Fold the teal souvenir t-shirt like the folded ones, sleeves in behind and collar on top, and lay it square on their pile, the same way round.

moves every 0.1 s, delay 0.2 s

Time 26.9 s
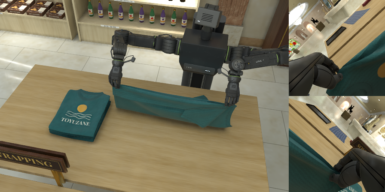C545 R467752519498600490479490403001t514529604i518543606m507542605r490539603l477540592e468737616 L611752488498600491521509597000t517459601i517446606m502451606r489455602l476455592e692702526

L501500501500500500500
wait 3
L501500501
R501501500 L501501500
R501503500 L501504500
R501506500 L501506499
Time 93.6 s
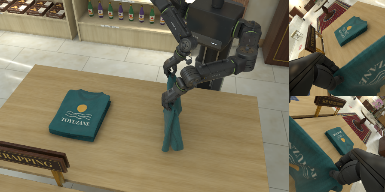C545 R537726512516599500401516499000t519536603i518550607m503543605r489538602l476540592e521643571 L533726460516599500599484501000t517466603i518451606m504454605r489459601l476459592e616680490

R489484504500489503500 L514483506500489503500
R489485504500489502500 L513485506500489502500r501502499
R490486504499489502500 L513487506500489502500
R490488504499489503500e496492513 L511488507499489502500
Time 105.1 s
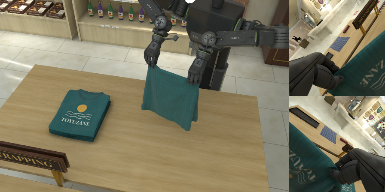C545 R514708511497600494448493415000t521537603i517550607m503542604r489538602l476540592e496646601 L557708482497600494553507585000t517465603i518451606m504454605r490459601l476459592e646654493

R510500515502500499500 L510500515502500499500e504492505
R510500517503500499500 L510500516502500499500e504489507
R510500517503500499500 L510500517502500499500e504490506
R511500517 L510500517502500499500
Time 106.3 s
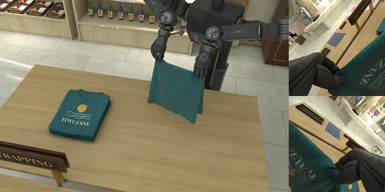C545 R523709525501600500448501415000t521537603i517550607m503541604r489538602l476540592e496644607 L567709495500600500552499585000t517465603i518451606m504454605r490459601l476459592e651647498

R508500513502500499500 L509500513
R506500510 L507500510
R505499508 L505500507501500499500
L503500505
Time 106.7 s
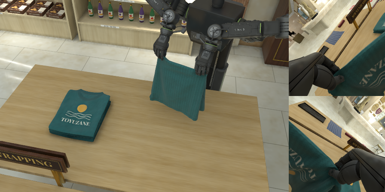C545 R527709530502600503448504415000t521537603i517550607m503541604r489538602l476540592e496644609 L570709500501600503552496586000t517465603i518451606m504454605r490459601l476459592e653646499

hold
hold
R501500501
hold
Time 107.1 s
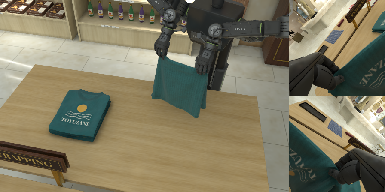C545 R528709532502600504448505415000t521537603i517550607m503541604r489538602l476540592e496644610 L571709502502600504552495585000t517465603i518451606m504454605r490459601l476459592e653646499

hold
hold
hold
B500497501
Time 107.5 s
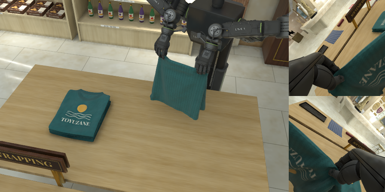C545 R528709532502600504448505415000t521537603i517550607m503541604r489538602l476540592e496644610 L571709502502600504552495585000t517465603i518451606m504454605r490459601l476459592e653646499

B500492502
B500486504
B499481506
B499476508
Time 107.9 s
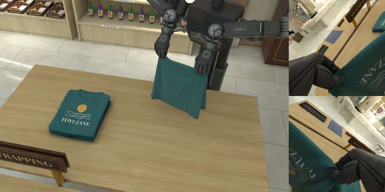C545 R528709532502600504448505415000t521537603i517550607m503541604r489538602l476540592e495644610 L571710502502600504551495586000t517465603i518451606m504454605r490459601l476459592e653646500

B499470509
B500465510
B500460512
B500456514
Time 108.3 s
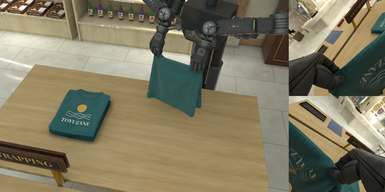C545 R521709536502600504450505414000t521537603i517550607m503541604r489538602l476540592e487644614 L565709508502600504550495587000t517465603i518451606m504454605r490459601l476459592e647646507

B499452515
B499448516
B499444517
B500441518
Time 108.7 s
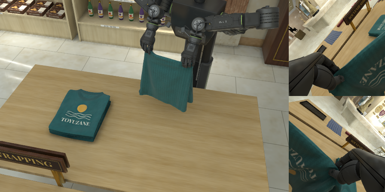C545 R508709543502600504454505412000t521537603i517550607m503541604r489538602l476540592e471644619 L553710516502600505546495589000t517465603i518451606m504454605r490459601l476459592e635646519

B500438518
B500435519
B499434520
B499433521
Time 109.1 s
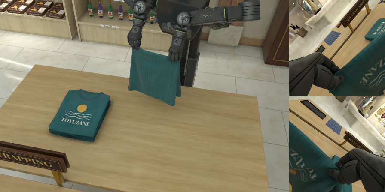C545 R491709552502600504458505409000t521537603i517550607m503541604r489538602l476540592e450644626 L537709528502600505541495591000t517465603i518451606m504454605r490459601l476459592e619646534

B500431521
B500430521
B500431521
B500431521
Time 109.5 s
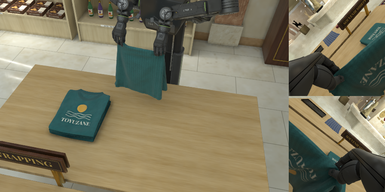C545 R470709561501600504464505407000t521537603i517550607m503541604r489538602l476540592e424644632 L518709540502600505536495593000t516465603i518451606m504454605r490459601l476459592e599646551

B500432521
B499433521
L501499501 B499435520
B499437519
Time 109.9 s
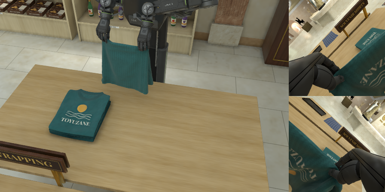C545 R448709569501600505470505405000t522537603i517550607m503541604r489538602l476540592e398644637 L497710551501600505530495595000t516465603i518451606m504454605r490459601l476459592e578646567

Rm501493496 B500439518
B500442518
B500446517
B499450515
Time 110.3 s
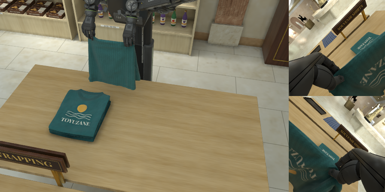C545 R427709575501600504476505403000t522538603i517550607m504541604r489538602l476540592e374644640 L477709560501600505524495597000t516465603i518451606m504454605r490458601l476459592e557646581

B499454514
B499458513
B500462512
B500467510
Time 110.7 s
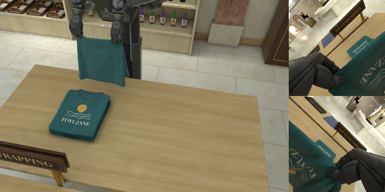C545 R410709579501600505480505402000t523538603i517550607m505541604r489538602l476540592e354644642 L461709566501600505519495598000t516465603i518451606m504454605r490458601l476459592e540646591

B500473508
B499479506
B499484505
B500489504
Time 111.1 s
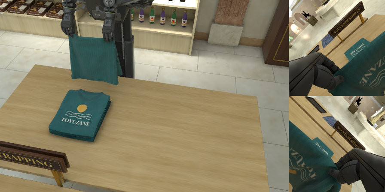C545 R399709581501600505483505402000t523538603i517550607m505541604r489538602l476540592e341644642 L450709570501600505516495599000t516465603i518451606m504454605r490458601l476459592e529646597

B500495502
hold
hold
hold
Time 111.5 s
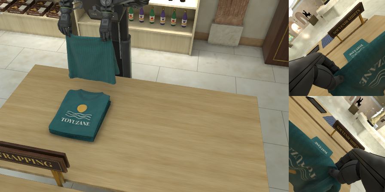C545 R396709582501600505484505401000t523538603i517550607m505541604r489538602l476540592e337644642 L447709571501600505515495599000t516465603i518451606m504454605r490458601l476459592e525646599

hold
hold
hold
hold
